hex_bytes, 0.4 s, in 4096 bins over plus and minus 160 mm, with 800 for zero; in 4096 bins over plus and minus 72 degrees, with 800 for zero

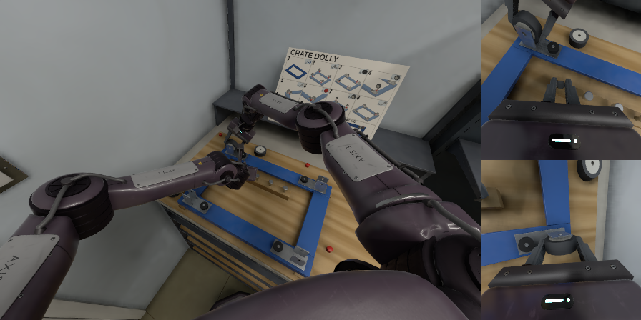R -37 560 605, -44 90 4, -80 -41 44, 59. L 17 571 467, 14 71 69, 98 -1 -20, 16. Base. Camera 643, 0 74 67, 100 0 0

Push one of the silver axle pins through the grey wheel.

8008008008008008008CD8C2803741800800800FFF800800800
